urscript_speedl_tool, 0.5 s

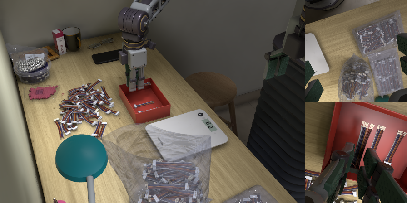R -56 667 927, -1 100 0, 40 0 -92, 17. L 283 393 519, 0 100 0, 42 0 -91, 112. Camera 1496, 0 63 78, 100 -1 0

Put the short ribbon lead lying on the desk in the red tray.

speedl(in_tool([0.001, 0.000, 0.066, 0.00, 0.00, 0.00]), a=5) # right
rq_move(239) # right
speedl(in_tool([0.000, 0.000, 0.000, 0.00, 0.00, 0.00]), a=5) # left
rq_move(0) # left
